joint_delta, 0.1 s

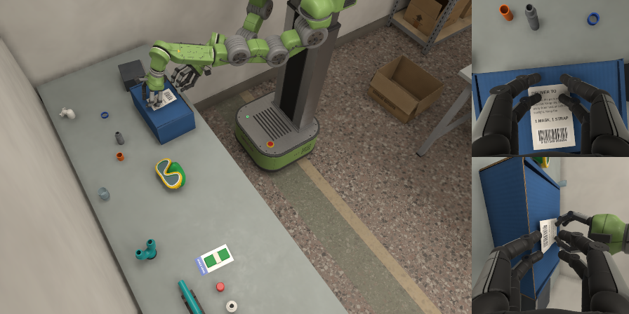R joints -26 -16 56 90 6 -76 38, 618 -1 158, 90 18 -40, 40 1 91, 24, tips 18 -20 146, 18 20 146, -18 20 146, -18 -20 146. L joints -18 61 30 16 28 -104 134, 759 -1 136, 36 -4 -93, -10 -99 0, 28, tips 18 22 147, 18 -22 147, -18 -22 146, -18 22 147. Torso joints 536. Base. Camera 1032 1111 1378, -29 -45 -84, -85 53 1

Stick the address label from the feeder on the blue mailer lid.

R482469499527472499521501t500500500i500500500m500500500r500500500 L501500492500497508496499t500500499i500500500m500499501r500503501 B500500500
